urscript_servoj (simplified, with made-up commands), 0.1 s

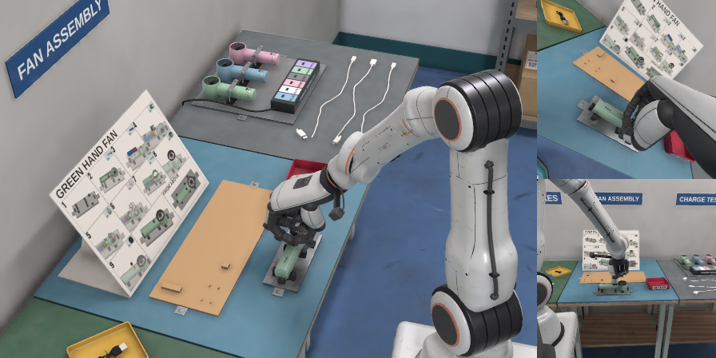R joints 50 7 133 59 31 -111, 435 -282 849, 0 0 -100, 100 -10 0, 0, tips 24 58 154, 27 75 156, 9 62 104, -14 57 93, -30 55 84. Torso joints 467. Base. Camera 152 858 2018, 22 -73 -64, -96 -26 -2
servoj([0.8765, 0.1307, 2.3231, 1.0345, 0.5458, -1.9380])
rq_move(255)
set_thumb([0.024, 0.058, 0.154])
set_index([0.027, 0.075, 0.156])
set_middle([0.009, 0.062, 0.104])
set_ring([-0.014, 0.057, 0.093])
set_little([-0.030, 0.055, 0.084])
set_torso([0.467])
set_base([0.000, 0.000, 0.0000])

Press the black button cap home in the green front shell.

servoj([0.8769, 0.1471, 2.3284, 1.0751, 0.5355, -1.9788])
rq_move(254)
set_thumb([0.025, 0.063, 0.152])
set_index([0.028, 0.069, 0.154])
set_middle([0.009, 0.062, 0.099])
set_ring([-0.014, 0.057, 0.090])
set_little([-0.029, 0.055, 0.081])
